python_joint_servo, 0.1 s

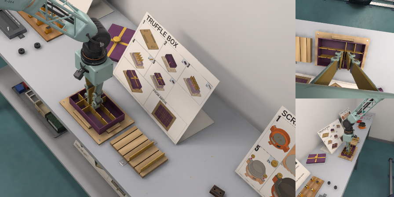R joints 10 52 87 0 42 -9, 894 -154 50, -1 0 -100, 1 100 0, 14. Torso joints 167. Camera 188 -1094 1491, 47 44 -77, 75 -66 8
arm.servo_j([0.175, 0.902, 1.520, -0.007, 0.731, -0.161])
arm.gripper.move(0.014)
torso.move(0.167)

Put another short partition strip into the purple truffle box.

arm.servo_j([0.178, 0.884, 1.515, -0.007, 0.754, -0.164])
